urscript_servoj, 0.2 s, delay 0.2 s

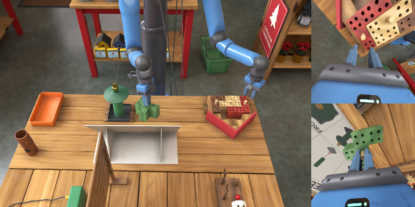R joints 8 5 121 0 -113 -52, 470 -273 187, 22 -4 -98, -67 72 -17, 13. L joints 8 23 83 0 -107 105, 567 286 118, 0 0 -100, -92 -40 0, 34. Torso joints 802. Base. Camera 1309 -553 1201, -61 24 -76, 37 93 0
servoj([0.1449, 0.0822, 2.1185, -0.0048, -1.9803, -0.9027]) # right
rq_move(220) # right
servoj([0.1434, 0.4069, 1.4489, -0.0003, -1.8593, 1.8345]) # left
rq_move(163) # left
set_torso([0.802])
set_base([0.000, 0.000, 0.0000])

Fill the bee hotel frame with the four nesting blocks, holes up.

servoj([0.1437, 0.0821, 2.1211, -0.0060, -1.9816, -0.9021]) # right
rq_move(255) # right
servoj([0.1509, 0.3945, 1.4470, -0.0007, -1.8456, 1.8208]) # left
set_base([0.000, 0.000, -0.0003])
